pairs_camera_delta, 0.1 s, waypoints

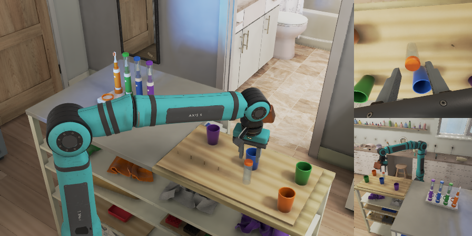R 248 131 1349, 6 77 64, -91 -22 36, 46. Base. Camera 1856, -1 -84 -55

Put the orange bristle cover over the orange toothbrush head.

position x=+0 y=+21 z=+14 rotation rx=-0.1 ry=-0.2 rz=+0.2 | base forward=+0 left=+1 turn_left=+0.0
